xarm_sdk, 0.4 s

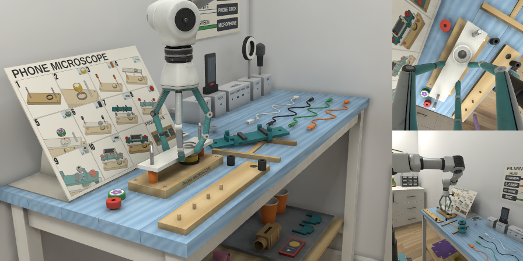R 534 -23 61, 0 -1 -100, -100 3 0, 61, tips 0 -42 199, 30 18 199, -29 18 199. Base. Camera -41 847 412, 50 -82 -28, -85 -52 -3
arm.set_servo_cartesian([533.9, -23.3, 61.0, -179.8, -0.4, -91.6])
arm.set_gripper_position(299)
arm.move_thumb(0.0, -42.1, 199.1)
arm.move_index(30.3, 17.7, 198.8)
arm.move_middle(-28.9, 18.3, 198.5)
base.move(0.0, 0.0, 0.0)

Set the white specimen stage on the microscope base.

arm.set_servo_cartesian([534.2, -23.4, 60.6, -179.8, -0.4, -91.6])
arm.set_gripper_position(361)
arm.move_thumb(0.0, -49.1, 199.2)
arm.move_index(37.2, 22.0, 198.9)
arm.move_middle(-37.0, 22.6, 198.6)
